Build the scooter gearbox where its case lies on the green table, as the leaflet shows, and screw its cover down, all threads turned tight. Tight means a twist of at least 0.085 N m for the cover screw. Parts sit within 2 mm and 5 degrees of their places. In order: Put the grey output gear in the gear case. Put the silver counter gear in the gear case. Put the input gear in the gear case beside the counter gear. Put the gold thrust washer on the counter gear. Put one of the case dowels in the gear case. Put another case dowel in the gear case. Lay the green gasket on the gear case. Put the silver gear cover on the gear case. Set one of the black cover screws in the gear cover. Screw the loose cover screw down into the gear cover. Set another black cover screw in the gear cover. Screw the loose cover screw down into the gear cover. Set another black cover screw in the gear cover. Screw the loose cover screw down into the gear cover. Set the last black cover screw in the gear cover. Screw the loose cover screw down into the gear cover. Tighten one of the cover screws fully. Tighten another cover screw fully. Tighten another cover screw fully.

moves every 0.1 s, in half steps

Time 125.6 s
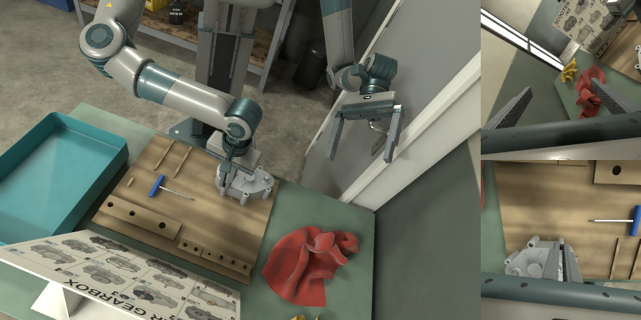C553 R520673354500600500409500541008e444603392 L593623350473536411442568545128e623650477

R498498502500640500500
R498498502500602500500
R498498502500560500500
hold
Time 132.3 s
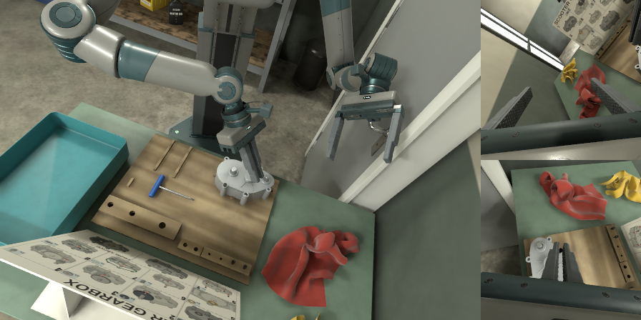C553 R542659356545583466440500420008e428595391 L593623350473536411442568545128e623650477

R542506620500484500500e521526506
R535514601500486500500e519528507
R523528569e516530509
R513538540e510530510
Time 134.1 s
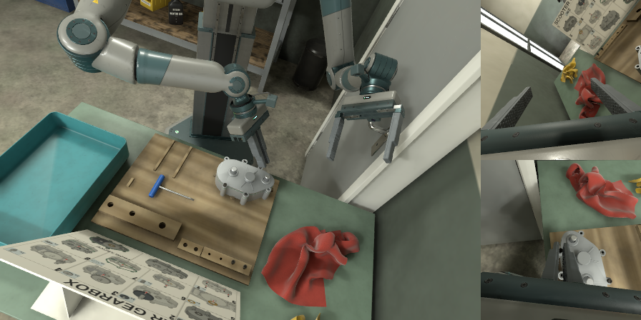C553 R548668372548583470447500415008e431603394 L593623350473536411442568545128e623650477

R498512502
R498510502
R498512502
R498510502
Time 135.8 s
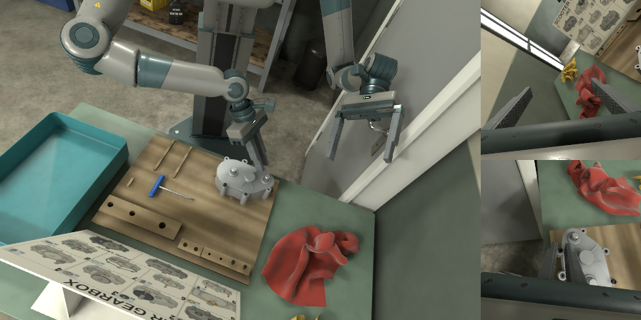C553 R548672372548583470447500415016e432606395 L593623350473536411442568545128e623650477

R496500501507484529500e545474478
R494500503517464560500
R493500507520442586500e658400441
R494498509518428598500
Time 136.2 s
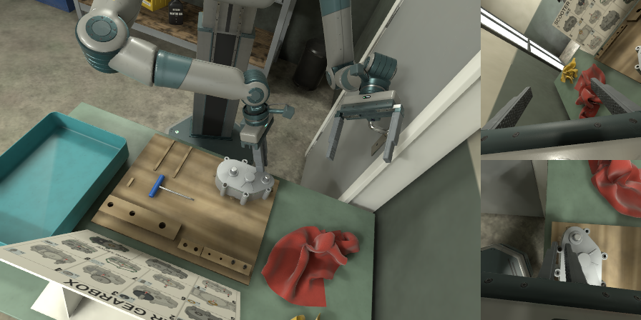C553 R548672372525596484466493406016e444598390 L593623351474536411442568545128e623650477

R493496507510410590500
R493494505505394572500
R493494505505380550500
R492496503506372531500
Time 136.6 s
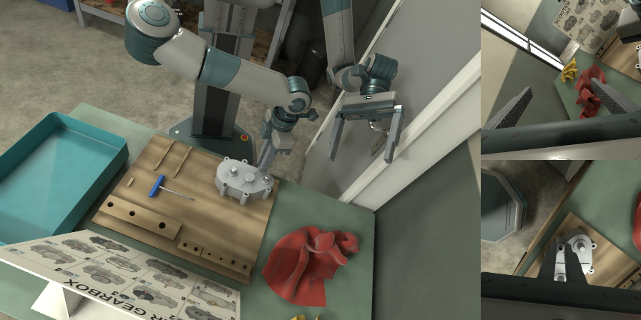C553 R547672373494599491517492402016e468584386 L593623350473536411442568545128e623650477

R494496503508366519500
R496498501511364514500
R498498502512364512500
R500498502513366514500
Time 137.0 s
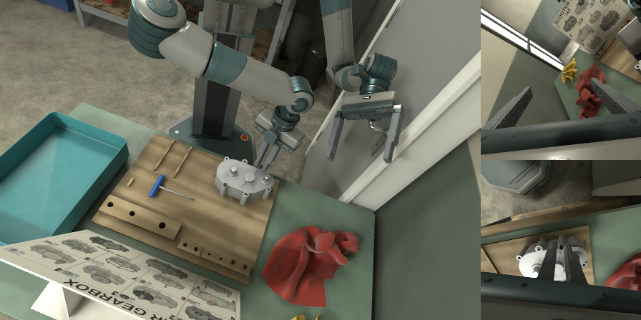C553 R547672373491599490584502446016e472579385 L593623350473536411442568545128e623650477

R498498502513364514500
R498498502513362514500
R498496500512362512500
R498496500512364512500
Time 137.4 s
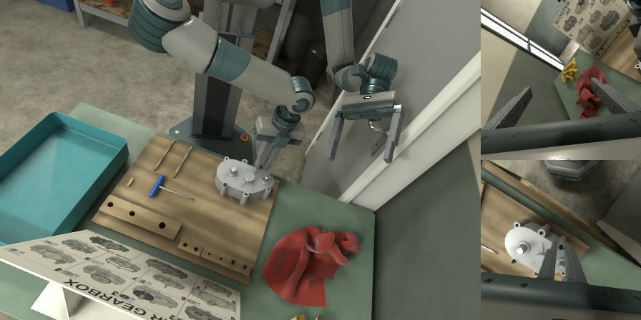C553 R547672373491599490598511518016e473575385 L593623351473536411442568545128e623650477

R498498502512364512500
R498498502513364514500
R498498502513364514500
R498498502512366512500e516474499
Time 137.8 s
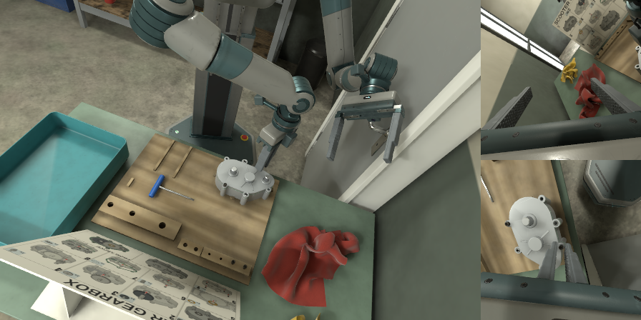C553 R547672373491599491565513574016e474572384 L593623350473536411442568545128e623650477

R496498503510394510500
R498498502505434505500
hold
R498498502
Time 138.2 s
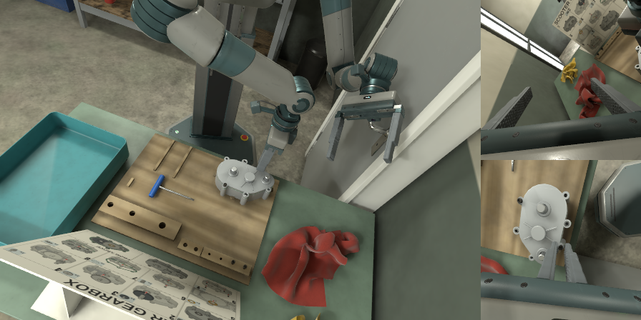C553 R547672373491599491524511596016e476569384 L593623351473536411442568545128e623650477

hold
hold
R498498500495548495484
R498498500490594492500
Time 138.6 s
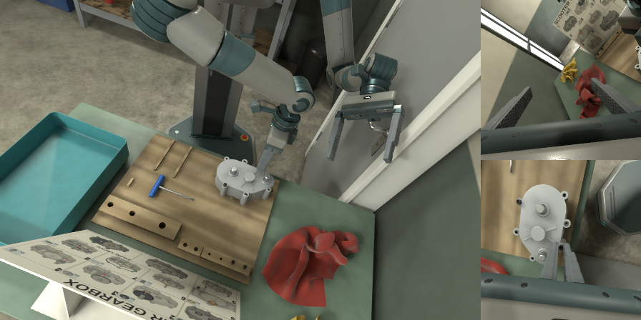C553 R547672373491599490534512593008e476569384 L593623350473536411442568545128e623650477

R498498500488632488500
R496498501487646486500
R496498501487650484500
R496498501485652484500
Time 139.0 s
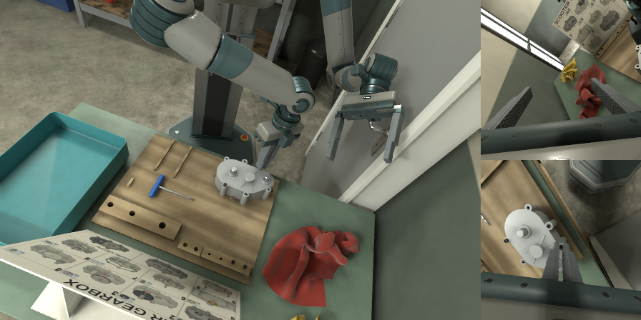C553 R547672373491599491590512541008e474572384 L593623351473536411442568545128e623650477

R498498500485652486500
R498498502485652486500
R498498502485652486500
R498498502485652486500
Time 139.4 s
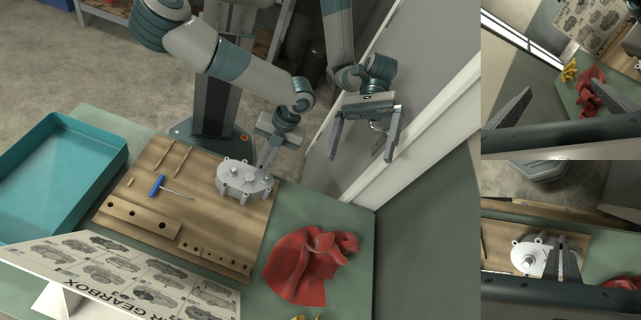C553 R547672373491599490591505460008e473575385 L593623350473536411442568545128e623650477

R498498502485652484500
R498498502487652484500
R498498502485652484500
R498498502485652484500
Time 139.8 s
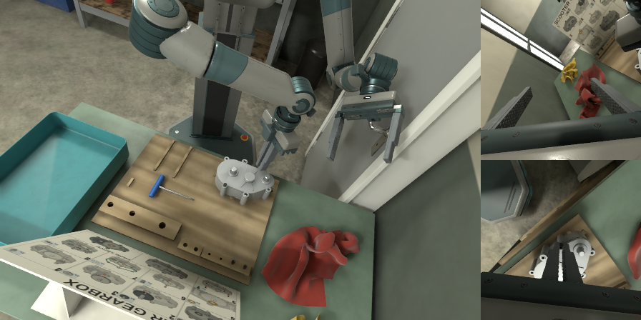C553 R547672373490599491541496409008e472579385 L593623350473536411442568545128e623650477

R498498502485652484500
R498498500485654484500
R498498500485656484500
R498498500483658485500
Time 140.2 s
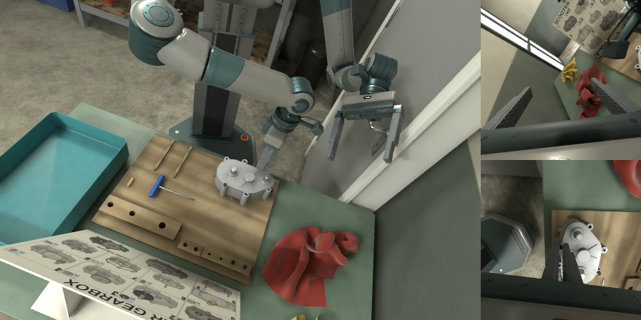C553 R547672373491599492450488414008e470584386 L593623351473536411442568545128e623650477

R498498500483660485500
R498500500483660485500
R498500500485660484500
R498500500485660484500
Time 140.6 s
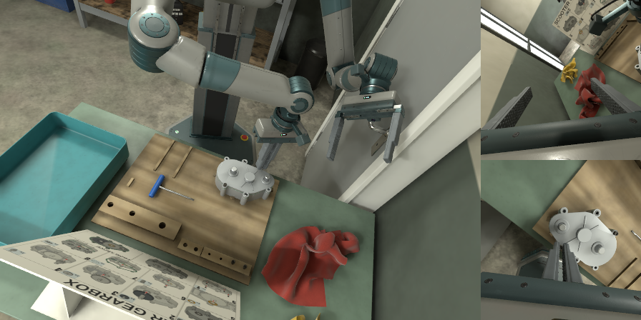C553 R547672373491599491404489475008e469591388 L593623351473536411442568545128e623650477

R498500500485660484500
R498500500485660486500e499538514
R498500500485658484500
R498500500485658484500
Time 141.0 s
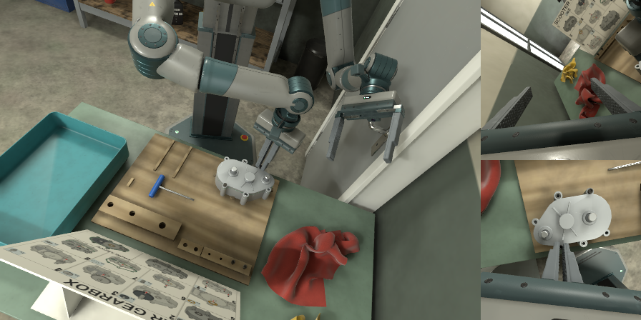C553 R547672373491599491425499567008e469597390 L593623351473536411442568545128e623650477

R496500501485642486500
R496500501490598492500
hold
hold
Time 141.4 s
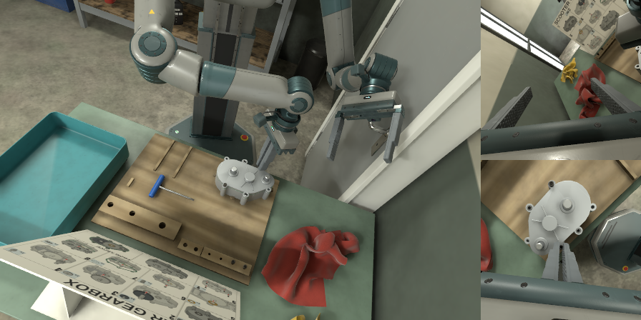C553 R547672373491599491469506595008e469603392 L593623351473536411442568545128e623650477

hold
hold
R498500500503452504510
R498500500508402509507
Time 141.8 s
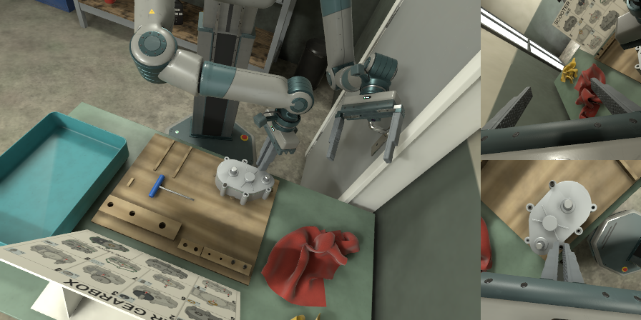C553 R547672373491599491461505592018e469602392 L593623351473536411442568545128e623650477

R498500500512362512500
R499498504513348514500
R499496504515344514500
R499496504515342514500
